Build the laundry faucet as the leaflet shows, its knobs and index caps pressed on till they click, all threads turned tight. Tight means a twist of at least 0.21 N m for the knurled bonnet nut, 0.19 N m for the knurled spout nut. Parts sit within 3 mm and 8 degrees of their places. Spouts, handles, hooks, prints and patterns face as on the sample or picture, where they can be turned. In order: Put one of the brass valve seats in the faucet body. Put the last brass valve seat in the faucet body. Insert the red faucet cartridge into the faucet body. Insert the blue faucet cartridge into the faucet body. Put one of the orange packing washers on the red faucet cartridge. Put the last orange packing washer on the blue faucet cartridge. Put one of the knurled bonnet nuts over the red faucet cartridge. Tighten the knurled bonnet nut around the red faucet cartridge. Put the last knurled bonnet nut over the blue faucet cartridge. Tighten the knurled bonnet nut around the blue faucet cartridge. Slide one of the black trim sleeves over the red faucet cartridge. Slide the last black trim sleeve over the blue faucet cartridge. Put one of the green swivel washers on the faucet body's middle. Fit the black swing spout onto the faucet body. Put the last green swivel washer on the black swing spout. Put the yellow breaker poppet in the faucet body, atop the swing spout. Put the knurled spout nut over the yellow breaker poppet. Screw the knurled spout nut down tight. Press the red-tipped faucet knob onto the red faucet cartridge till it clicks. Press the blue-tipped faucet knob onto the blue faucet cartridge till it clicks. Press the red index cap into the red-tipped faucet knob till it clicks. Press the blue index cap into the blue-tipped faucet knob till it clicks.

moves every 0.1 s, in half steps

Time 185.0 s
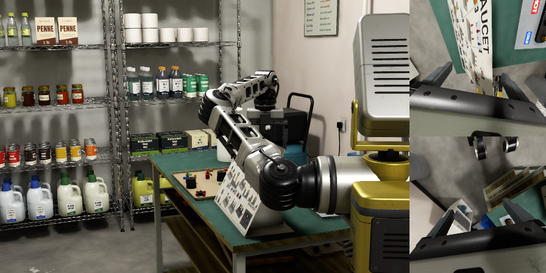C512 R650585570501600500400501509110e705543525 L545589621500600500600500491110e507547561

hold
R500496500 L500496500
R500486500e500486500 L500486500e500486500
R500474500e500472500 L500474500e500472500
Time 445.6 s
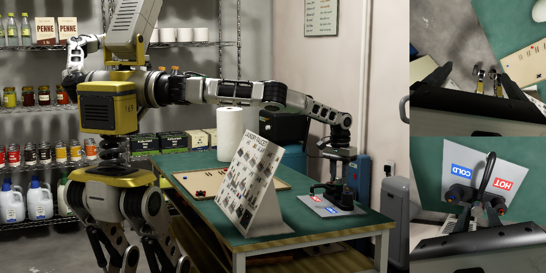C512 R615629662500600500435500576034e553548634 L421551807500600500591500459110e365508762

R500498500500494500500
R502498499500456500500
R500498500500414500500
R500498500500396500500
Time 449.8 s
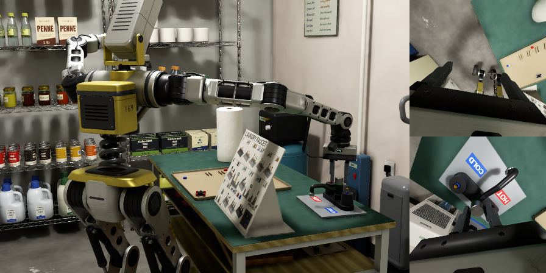C512 R615629662500600500403500523034e553549634 L421551806500600500591500459110e365508762

R499500498499390498500e501494497
R500500500499390498500
R500498500500390500500
R500500500500390500500
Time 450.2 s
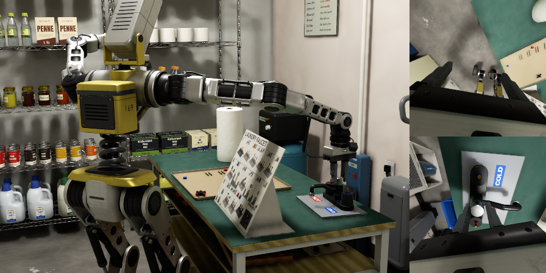C512 R615628662500600500418500443034e553549634 L421551806500600500591500459110e365508762

R502500499500390500500
R500500500500390500500
R500500500500390500500
R500498500500390500500
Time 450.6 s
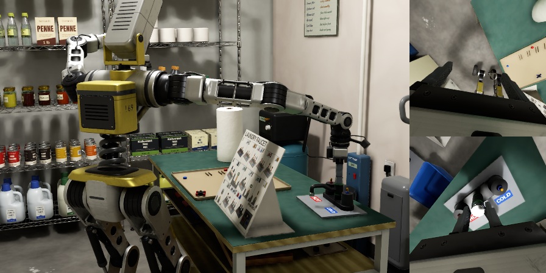C512 R615628662500600500487500401034e553549634 L421551806500600500591500459110e365508762

R500498500499390498500
R500500500500390500500
R500500500500390500500
R501500502500390500500
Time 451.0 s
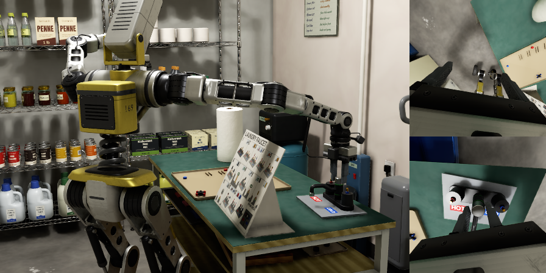C512 R615628662500600500565500424034e553549633 L421551807500600500591500459110e365508762

R502500499500390500500
R500500500500390500500e504494502
R499500498500390500500
R500498500500390500500
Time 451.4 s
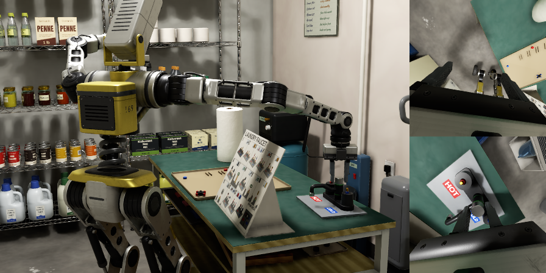C512 R615628662500600500600500497034e553549634 L421551807500600500591500459110e366508762

R500500500500390500500
R500502500500390500500
R500500500500390500500
R500500500500390500500
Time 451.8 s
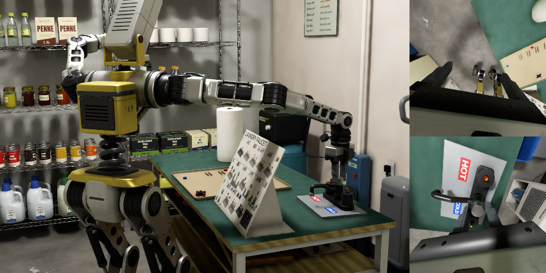C512 R615628662500600500569500572034e553549634 L421551806500600500591500459110e366508762

R500500500500390500500
R500500500500390500500
R500500500500390500500
R499500498500398500500
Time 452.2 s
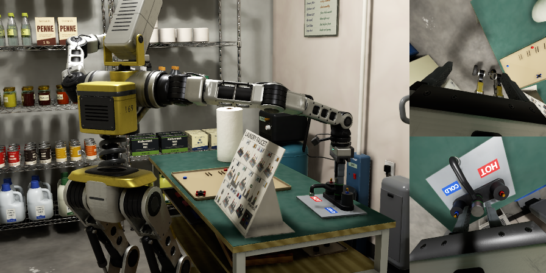C512 R615628662500600500493500600034e553550633 L421551806500600500591500459110e366508762

R500500500500436500500
hold
hold
R500500500500500500465
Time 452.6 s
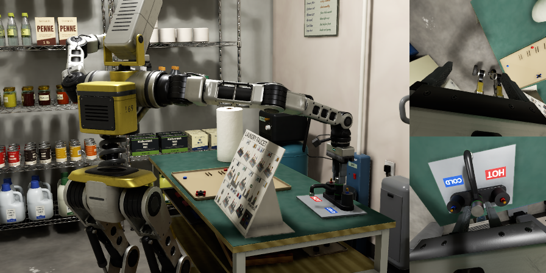C512 R615628662500600500475500597033e553550633 L421551806500600500591500459110e366508762

hold
hold
hold
R500500500500508500500
R500502500500546500500
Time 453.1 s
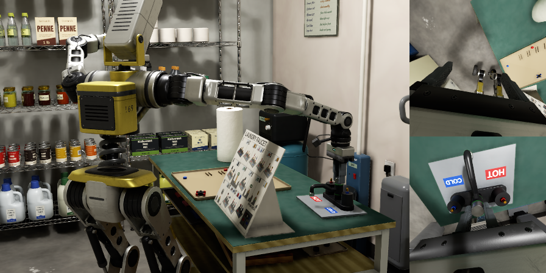C512 R615628662500600500480500598027e553550633 L421551806500600500591500459110e366508762

R500502500500592500500
R500504500500612500500
R498504501500616500500e501492502
R500504500500616500500
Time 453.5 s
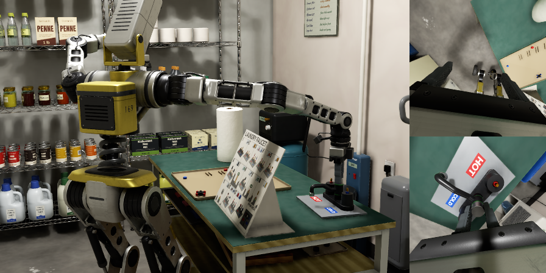C512 R615628662500600500555500584027e553549634 L421551806500600500591500459110e366508762

R500504500500618500500
R500504500500616500500
R500504500500616500500
R501504497502618499500
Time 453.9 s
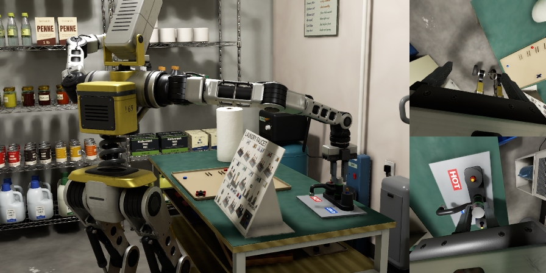C512 R615628662500600500599500515027e553549634 L421551807500600500591500459110e365508762

R501504495502616499500
R499504494500616500500
R498504497500616500500
R498504497499616503500
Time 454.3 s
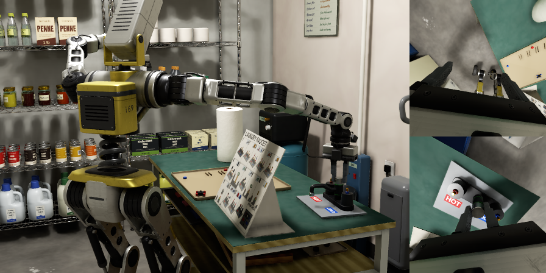C512 R616629662500600501577500437027e553549634 L421551806500600500591500459110e366508762

R495504496499618503500
R497504499500616500500
R497502499500616500500
R498502501501616502500
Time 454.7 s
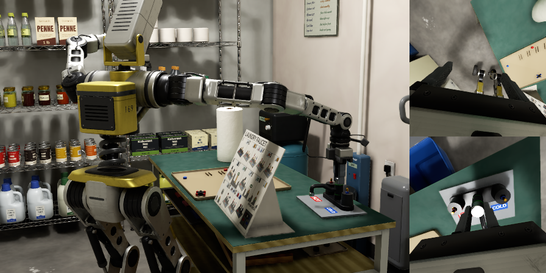C512 R615629661500600500505500400027e553549633 L421551806500600500591500459110e366508762

R500502500501616502500e504494507
R501502502501616502500
R501502502500616500500
R500502500500618500500
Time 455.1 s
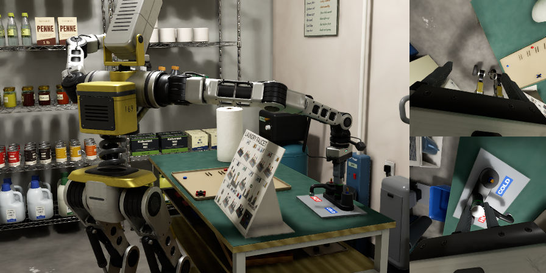C512 R615629662500600500429500429027e553549634 L421551806500600500591500459110e366508762

R500502500500618500500
R502502499500616500500
R502502499502616499500
R501502497502616499500
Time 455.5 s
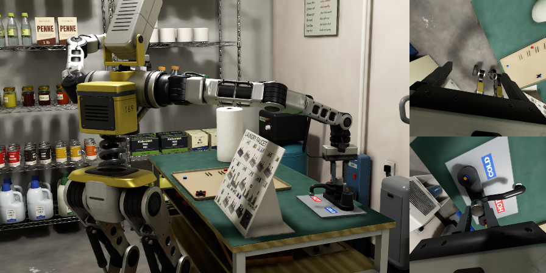C512 R615629662500600500400500505027e553549634 L421551807500600500591500459110e366508762

R500502496500618500500
R498502497500616500500
R499502498501608502500
R497502499500570500500
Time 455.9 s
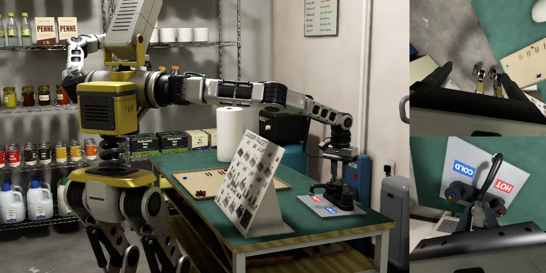C512 R615629662500600500432500574027e553549634 L421551806500600500591500459110e366508762

R498502501500528500500
hold
hold
R498502501500504500513
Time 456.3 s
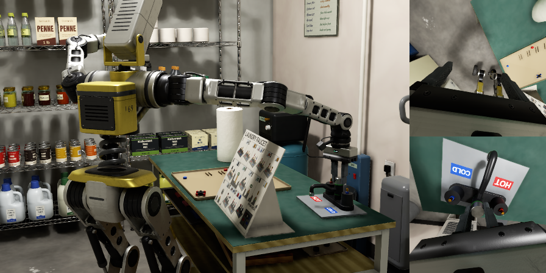C512 R615629661500600500436500577027e553549634 L421551806500600500591500459110e366508762

hold
R500500500
hold
R500492500
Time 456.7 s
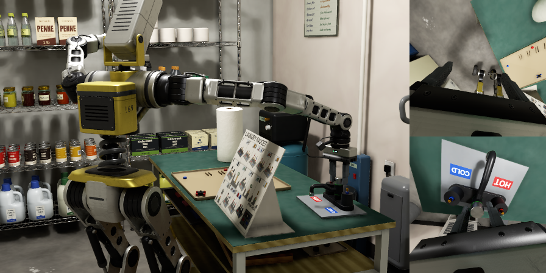C512 R615629662500600500437500578039e553549634 L421551806500600500591500459110e366508762

R500478500
R498458501500496500500
R493438504500490500500
R478426514498476501500
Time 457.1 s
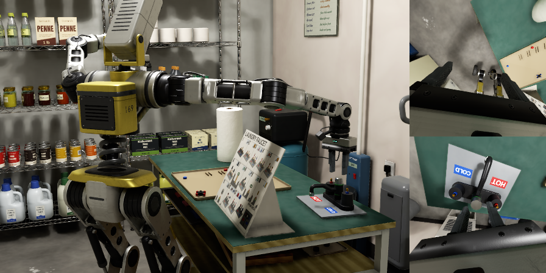C512 R614618662500600500433500574039e552546630 L421551806500600500591500459110e366508762

R461420524498458501500
R446424535500442500500
R434432542501432502500
R426444547501426502500
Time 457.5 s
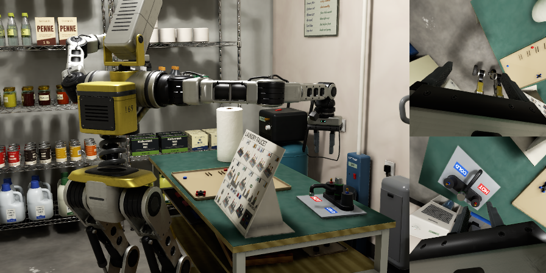C512 R601602670500600500407500537039e549544621 L421551806500600500591500459110e366508762

R421454551500424500500
R416462551498422501500
R415468552499422503500
R414476555501424502500
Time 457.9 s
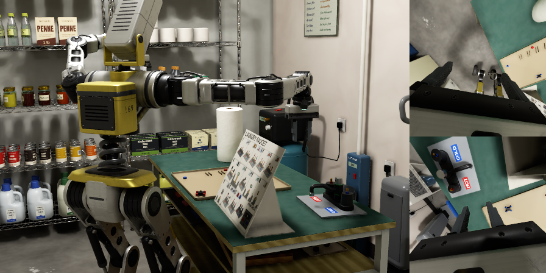C512 R583594681501600500402501479039e548543618 L421551806500600500591500459110e366508762

R411482554501424502500
R408488553499424503500
R408492553498424501500
R408498549500424500500
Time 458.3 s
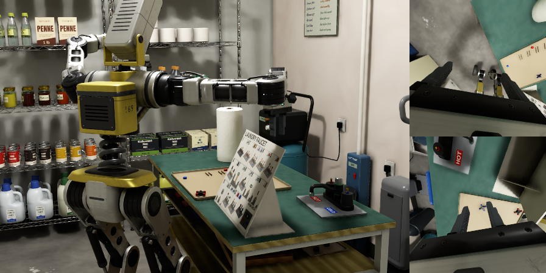C512 R562591692501600500431500428039e549543621 L421551807500600500591500459110e366508762

R407504547501424502500
R405510544501424502500e513492537 Le500500500
R406516541501424502500
R406522538500424500500
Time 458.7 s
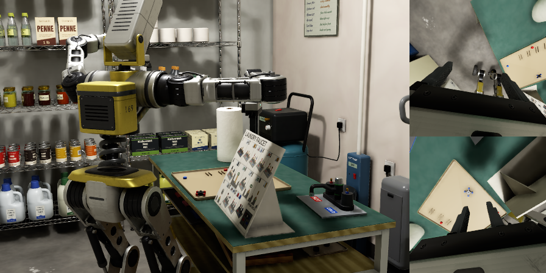C512 R542594702501600500483500402039e552542629 L421551806500600500591500459110e366508762

R405532532498424501500
R406536527501424502500
R406542519501426502500
R411550512500426500500
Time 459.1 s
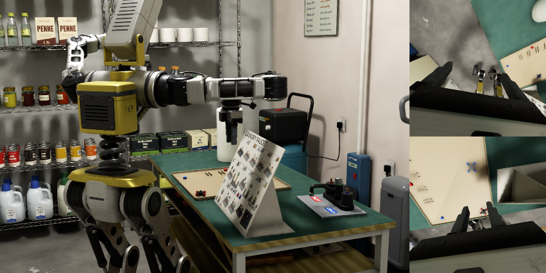C512 R521602706500600500540500408039e555542641 L421551806500600500591500459110e366508762

R414558505500424500500e504510563
R418564496501424502500e500516558
R423568486501424502500e498522555
R433574475501426502500e496528547
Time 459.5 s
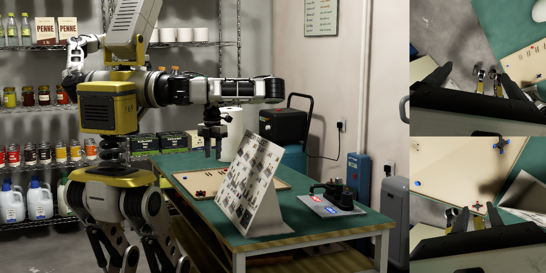C512 R503617704500600500584500446039e555546655 L421551806500600500591500459110e366508762

R441576468500426500500
R452574464500432500500
R464566461501444502500
R479554469501462502500
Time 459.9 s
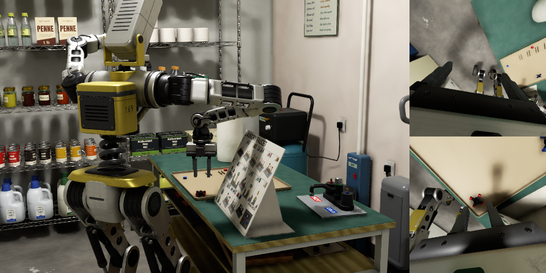C512 R494633696500600500600500491039e553554662 L421551806500600500591500459110e366508762

R490538483500480500500
R496524493500492500500
R499512498
R502506499500500500500
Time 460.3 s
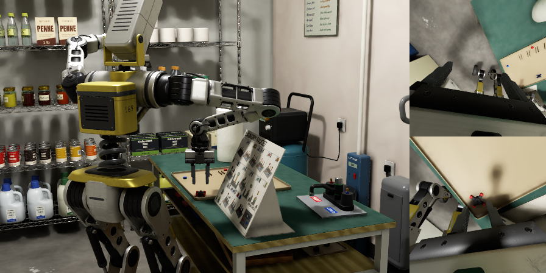C512 R493637695500600500600500497039e553557663 L421551806500600500591500459110e366508762

hold
hold
hold
R498500501e501486513
Re501470528
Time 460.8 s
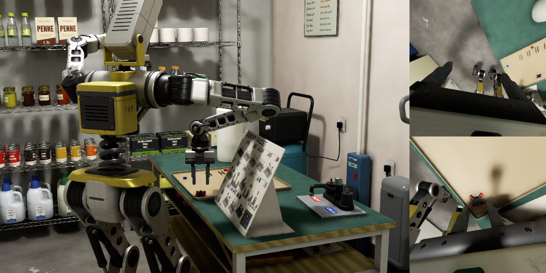C512 R493638695500600500600500497039e553556664 L421551806500600500591500459110e366508762

Re499460536
Re493460539
Re493454542
Re491452543
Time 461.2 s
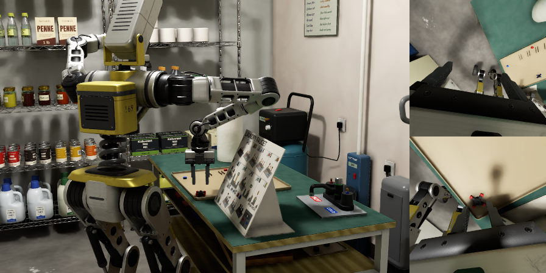C512 R493638695500600500600500497039e552547673 L421551806500600500591500459110e365508762

Re485454544
Re487462536
hold
hold
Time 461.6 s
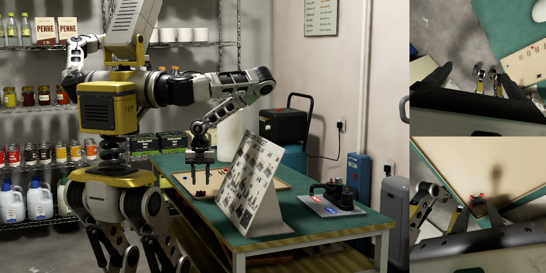C512 R493638695500600500600500497039e549540680 L421551807500600500591500459110e365508762

hold
hold
hold
R500512500
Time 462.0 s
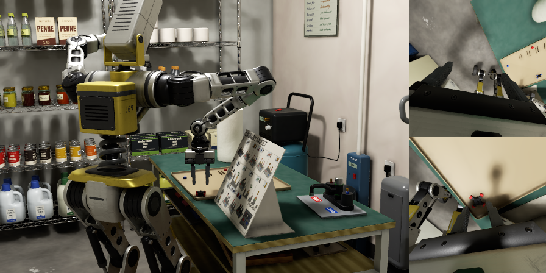C512 R493638695500600500600500497039e549540680 L421551806500600500591500459110e366508762

R500522500e500526500
R500526500e501532495
R500524500e503528493
R500514500e504520491
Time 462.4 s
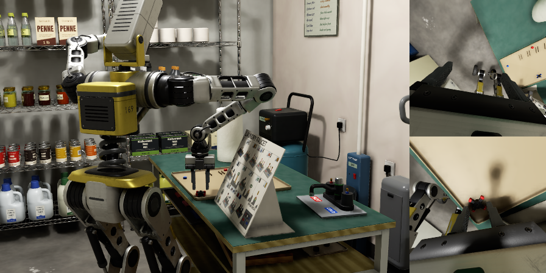C512 R493643695500600500600500497039e549546679 L421551807500600500591500459110e366509762

Re503514489
R500502500
hold
hold
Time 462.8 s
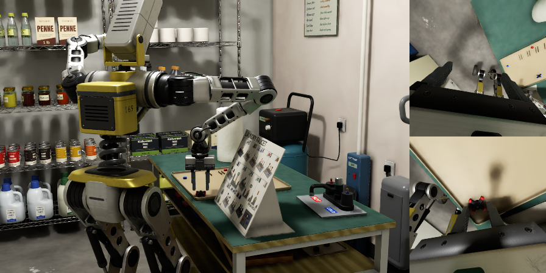C512 R493644695500600500600500497039e550548678 L421551807500600500591500459110e366509762

R500510500
R498520501e500524496
R499522503e502526492
R503520501e499522494
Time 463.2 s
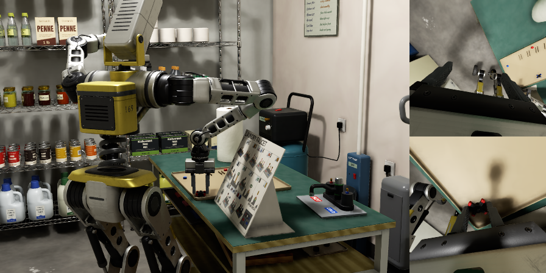C512 R493647695500600500600500497039e550551677 L421551806500600500591500459110e366508762

R500512500e500514496
hold
R500500500
R500500500500500500460
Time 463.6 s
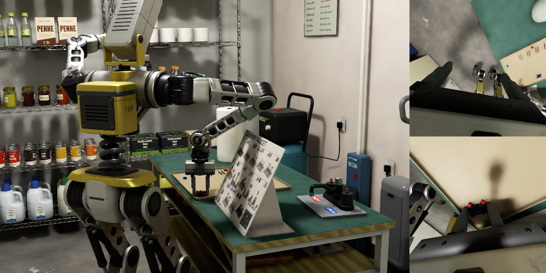C512 R493649695500600500600500497039e550553676 L421551806500600500591500459110e366508762

hold
R500500500
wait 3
R500484500e505500485
R504468502e510496470
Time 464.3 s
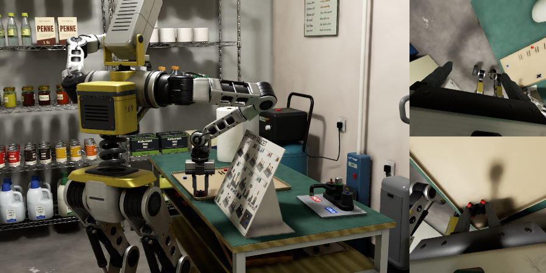C512 R493647695500600500600500497031e550553675 L421551807500600500591500459110e366508762

R516456511500502500500e515490456
R532448522500504500500e517486443
R555444532500508500500e516478434
R575444539500510500500
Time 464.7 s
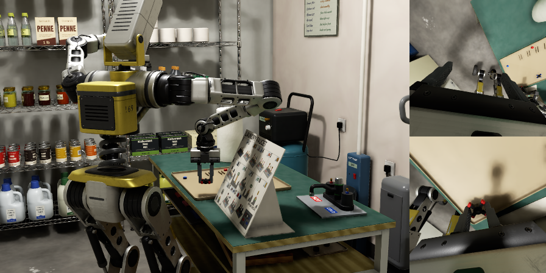C512 R500636700500600500600500494031e554550663 L421551807500600500591500459110e366508762

R587448539500512500500
R594454534500512500500
R598458527500512500500
R603462519499514498500
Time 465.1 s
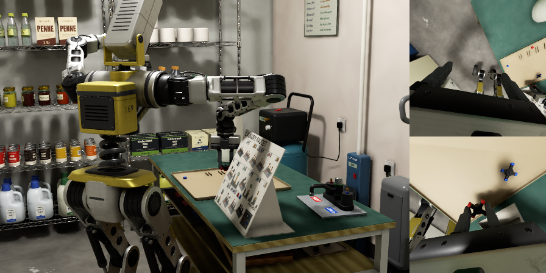C512 R520625707499600500599501484031e555543650 L421551807500600500591500459110e365508762

R605468511499514498500
R606472505502512499500
R607474498502512499500
R607476491499512498500
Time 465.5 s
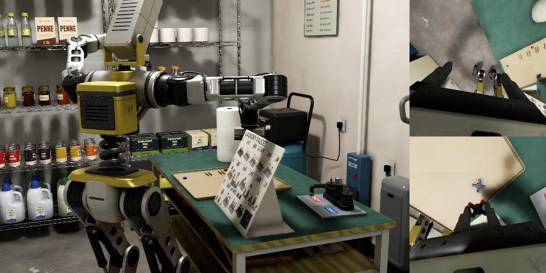C512 R543619709499600500597501475031e555542641 L421551806500600500591500459110e365508762

R607480484499514498500
R607482479499514498500e495494480
R606488470500512500500e495494484
R605492464500512500500
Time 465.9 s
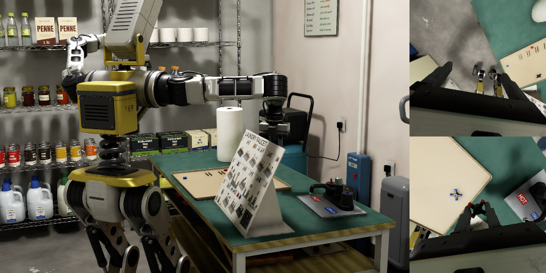C512 R567615705499600500594501465031e554541636 L421551806500600500591500459110e365508762

R602494459499514498500
R598496454499514498500
R597502448501512497500
R594506443501512497500
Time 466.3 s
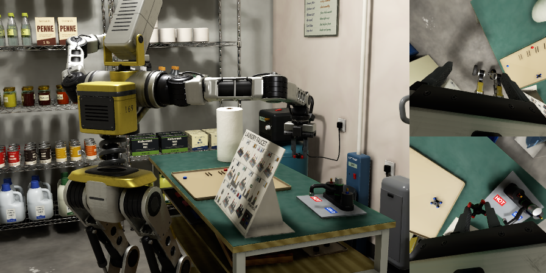C512 R589614695500600500590500456031e554542634 L421551807500600500591500459110e366508762

R591512438499514498500
R585518436500512500500
R571526440500510500500
R555532448499510498500
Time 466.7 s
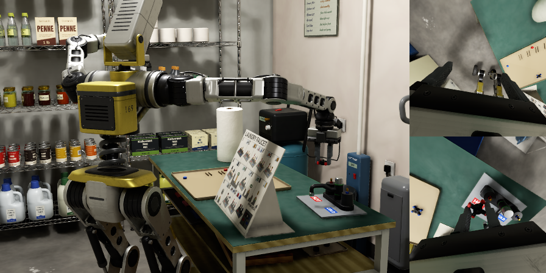C512 R608618682499600500585501448031e554544637 L421551806500600500591500459110e366508762

R534534468
R515530486499504498500
R504522495
R501512497
